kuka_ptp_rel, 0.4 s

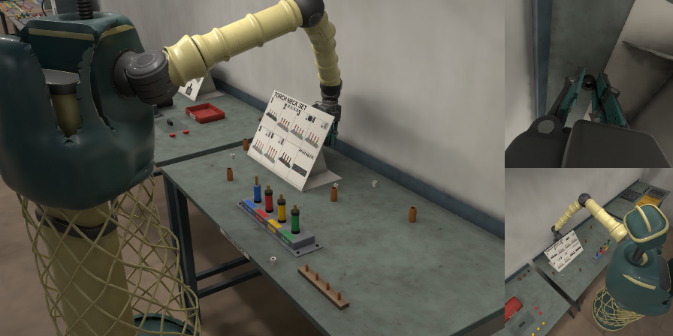R joints 113 34 19 83 134 44 -49, 800 -431 98, -6 3 -100, -89 45 7, 24. Torso joints 835. Base. Camera -1059 -1331 957, 74 51 -43, 55 -84 -5

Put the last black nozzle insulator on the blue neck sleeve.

PTP_REL {A1 5.59, A2 0.97, A3 -0.33, A4 2.24, A5 -0.05, A6 3.76, A7 0.37}
GRIP(14.8)
SET_torso({t1 2.4})
